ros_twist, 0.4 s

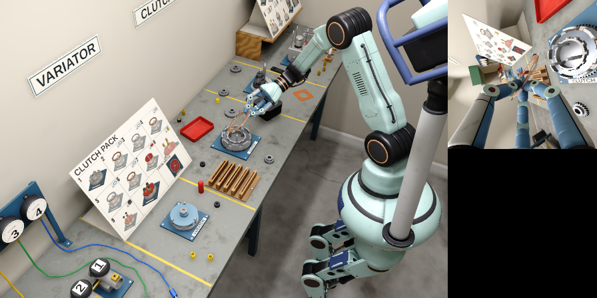R 468 -133 181, 57 68 -45, -65 4 -76, 1, tips 0 -9 147, 5 5 146, -6 5 146. Base. Camera 191 969 1111, 23 -67 -71, -95 -33 0

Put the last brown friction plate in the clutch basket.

twist: {linear: {x: 0.008, y: -0.071, z: -0.120}, angular: {x: -0.33, y: -1.24, z: -0.04}}
gripper: {position: 0.000}
thumb: {thumb_x: 0.000, thumb_y: 0.003, thumb_z: -0.001}
index: {index_x: 0.003, index_y: -0.001, index_z: 0.002}
middle: {middle_x: 0.000, middle_y: 0.000, middle_z: 0.000}
cmd_vel: {linear: {x: 0.000, y: 0.000}, angular: {z: 0.000}}
